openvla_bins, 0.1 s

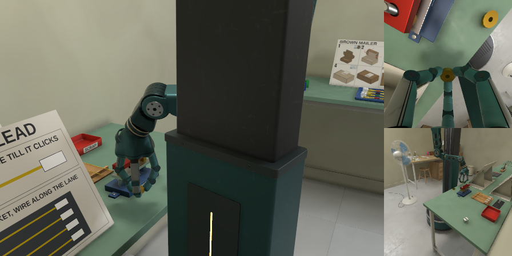R -134 150 914, 3 95 32, 90 12 -42, 23, tips 0 -21 152, 17 10 152, -17 10 152. Base. Camera 514, 1 -94 -34

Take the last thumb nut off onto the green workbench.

128 138 131 128 128 128 14 128 128 128 128 128 128 128 128 128 128 128 128
